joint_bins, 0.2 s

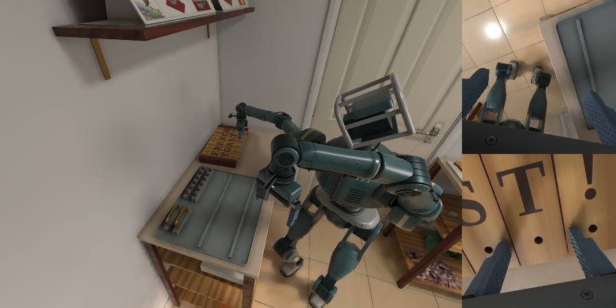R joints 103 126 -92 57 -101 94 163, -25 -776 51, -1 2 -100, -79 -62 0, 68. L joints 138 -9 -127 46 -27 99 -136, 480 -34 359, 0 0 -100, 0 -100 0, 110. Torso joints 361. Base. Camera 814 199 854, -48 -63 -60, -79 61 -1

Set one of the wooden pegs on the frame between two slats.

122 127 136 129 129 133 128 158 128 128 128 128 128 128 128 255 128 128 128 128
